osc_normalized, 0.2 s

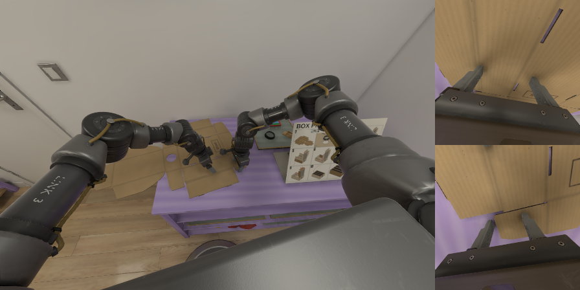R 499 -229 14, 6 1 -100, 100 8 6, 61. L 546 -94 17, 3 -35 -94, 100 8 0, 100. Base. Head -15 50. Camera 122 -20 671, 62 -17 -76, -26 -97 0

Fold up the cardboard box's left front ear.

[0.032, 0.000, 0.002, 0.000, 0.000, 0.000, -0.09, 0.000, 0.000, 0.000, 0.000, 0.000, 0.000, -0.82, 0.000, 0.000, 0.000, 0.000, 0.000]
